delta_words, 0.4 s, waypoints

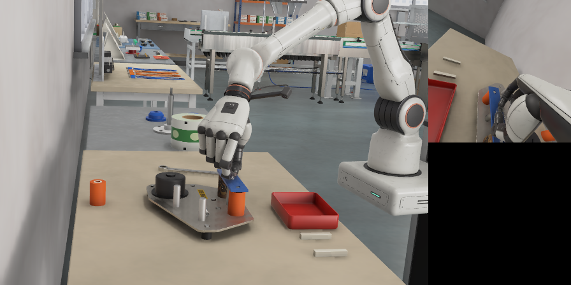R 62 408 1356, -1 100 -4, -33 -4 -94, 3, tips 24 49 154, 26 82 156, 9 64 89, -14 60 79, -31 59 72. Base. Camera 1347, 1 23 97, 100 -6 0

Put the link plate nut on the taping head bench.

R right 1 up 17 near 2 tipaway 0 close 3t502507497i501495498m500500500r500500500l501500501 B500500500
